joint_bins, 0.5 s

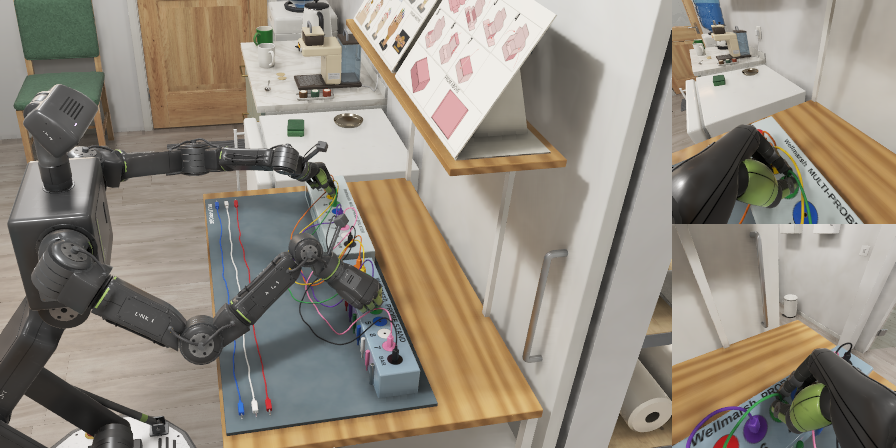R joints 55 16 -21 77 7 -82 77, 708 -230 119, 45 36 -82, 62 -78 0, 0, tips 16 37 124, 17 53 126, 6 43 69, -10 41 61, -21 40 56. L joints 75 29 -64 72 24 -88 121, 708 262 119, 56 -16 -81, -26 -97 0, 0, tips 16 -36 125, 16 -53 126, 7 -44 70, -10 -41 61, -22 -41 56. Torso joints 416. Base. Camera 342 -1471 1148, 18 82 -54, 98 -20 2

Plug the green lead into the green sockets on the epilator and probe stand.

137 135 126 138 136 108 109 21 128 124 128 127 134 128 128 128 129 128 128 130 128 127 129 138 136 126 142 138 114 104 23 128 133 128 127 122 128 128 128 129 128 128 130 129 129 131 129 128 128 128
